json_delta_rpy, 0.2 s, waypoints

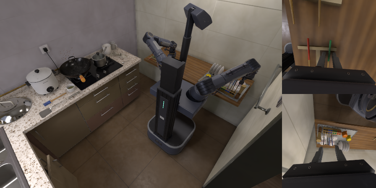R 189 -370 1048, 53 13 -84, -24 97 0, 40. L 400 360 760, 1 0 -100, 100 0 1, 22. Base. Camera -914 -439 1782, 49 50 -72, 69 -73 -3

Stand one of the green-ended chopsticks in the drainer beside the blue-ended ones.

{"right": {"position": {"x": 0.1, "y": 0.1, "z": 0.0}}, "left": {"position": {"x": 0.1, "y": -0.2, "z": 0.1}, "grip": 0.00}, "base": {"forward": -0.1, "left": 0.1, "turn_left": 0.0}}
